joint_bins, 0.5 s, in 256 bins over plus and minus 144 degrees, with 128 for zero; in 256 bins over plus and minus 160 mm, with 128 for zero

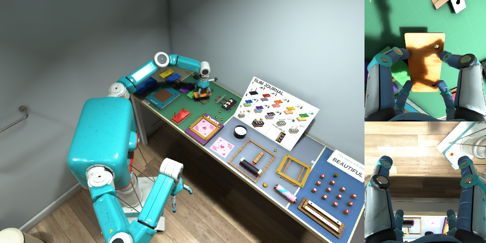R joints 90 84 -56 123 115 -101 -27, 353 -300 248, 1 -1 -100, 0 100 -1, 126, tips 0 -73 123, 72 0 123, 0 72 123, -72 0 123. L joints 97 64 -118 56 -55 70 -34, 566 498 74, 0 1 -100, 82 -57 -1, 69, tips 0 39 123, 43 0 123, 0 -43 124, -42 0 123. Torso joints 367. Base. Camera 379 -676 1194, 2 63 -77, 100 -4 -1

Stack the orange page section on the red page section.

128 128 128 128 128 128 128 255 128 128 128 128 128 128 128 128 128 128 128 128 131 135 132 145 120 128 99 109 128 128 128 128 128 128 128 128 128 128 128 128 128 128 128 128
